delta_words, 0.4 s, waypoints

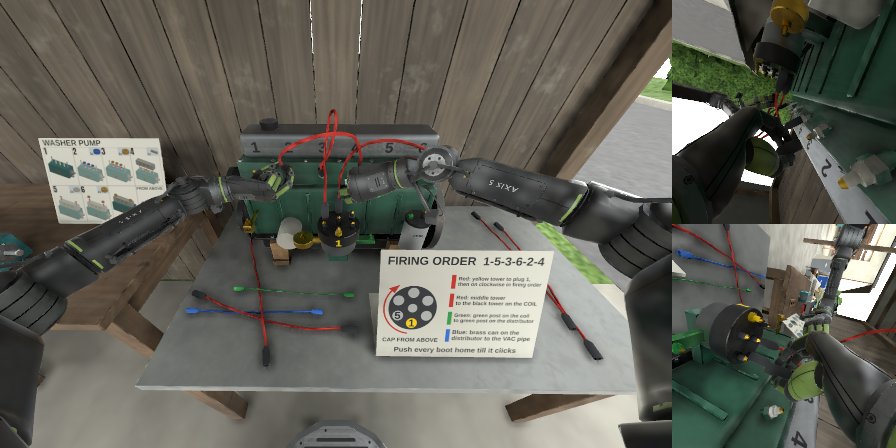R 44 321 490, -28 55 79, -91 11 -40, 11, tips 19 33 124, 25 62 126, 5 57 126, -10 43 56, -22 42 51. L -138 276 529, 55 -35 76, -81 -45 38, 13, tips 16 -33 124, 24 -62 125, 6 -62 125, -10 -43 56, -22 -42 51. Base. Head 0 41. Camera 676, 0 66 75, 100 0 0

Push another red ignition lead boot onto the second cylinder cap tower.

R close 11t499529488i497484494m500486493r500500500l500500500 L right 1 down 6 away 6 cw 1 tipright 1 close 13t503473489i498514495m499514494r500501500l500500500 B500500500
